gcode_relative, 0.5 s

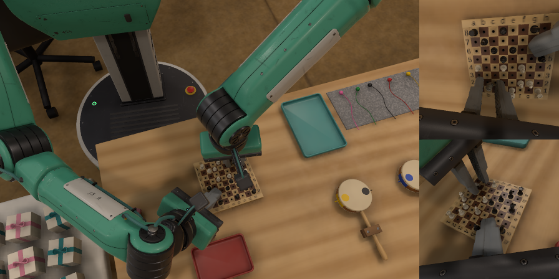R 553 205 806, -54 58 -61, 73 68 0, 0. L 486 261 811, -3 14 -99, -8 -99 -14, 18. Camera 748 170 1472, -44 6 -90, 16 99 -1

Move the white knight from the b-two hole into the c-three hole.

T1 G91 G1 X0.2 Y-0.5 Z-1.0
T2 G91 G1 X-0.2 Y0.0 Z-4.8 A-0.2 B-0.1 C0.0 S14.0
